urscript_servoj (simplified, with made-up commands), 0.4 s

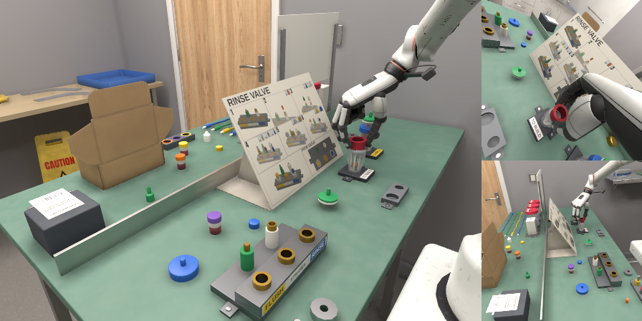R joints 60 27 94 18 78 -135, 440 -408 108, 0 -2 -100, 84 54 -1, 33, tips 21 37 176, 33 92 178, 9 92 177, -15 61 79, -31 59 72. Torso joints 515. Base. Camera 129 447 452, 60 -68 -42, -76 -65 -3
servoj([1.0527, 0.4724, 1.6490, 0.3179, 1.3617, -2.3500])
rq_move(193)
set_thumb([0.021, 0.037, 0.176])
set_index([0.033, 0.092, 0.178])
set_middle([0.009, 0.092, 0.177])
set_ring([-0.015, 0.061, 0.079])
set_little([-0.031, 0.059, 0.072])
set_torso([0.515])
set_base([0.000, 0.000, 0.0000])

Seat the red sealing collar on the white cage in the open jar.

servoj([1.0814, 0.4928, 1.6464, 0.3577, 1.3984, -2.4145])
rq_move(221)
set_thumb([0.023, 0.049, 0.173])
set_index([0.032, 0.086, 0.176])
set_middle([0.009, 0.089, 0.176])
set_little([-0.030, 0.059, 0.073])
set_base([0.000, 0.000, 0.0003])
